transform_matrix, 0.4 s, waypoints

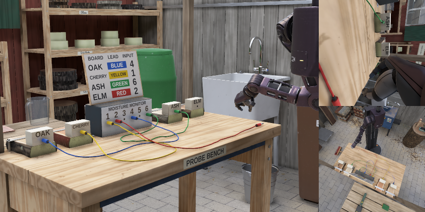R 114 -512 82, -47 -49 -73, 73 -69 -2, 16, tips 13 19 104, 13 59 105, 5 37 62, -9 34 56, -18 33 49. Base. Camera 791 1395 478, -14 -97 -19, -99 15 0
matrix: 0.496 0.728 -0.473 0.114 0.542 -0.685 -0.487 -0.512 -0.679 -0.015 -0.734 0.082; gripper: 0.016; thumb: 0.013 0.019 0.104; index: 0.013 0.059 0.105; middle: 0.005 0.037 0.062; ring: -0.009 0.034 0.056; little: -0.018 0.033 0.049
base: 0.000 0.000 0.000

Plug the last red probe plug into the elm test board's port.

matrix: 0.591 0.613 -0.525 0.064 0.455 -0.790 -0.411 -0.498 -0.666 0.004 -0.746 0.044; thumb: 0.013 0.019 0.105; middle: 0.005 0.037 0.061
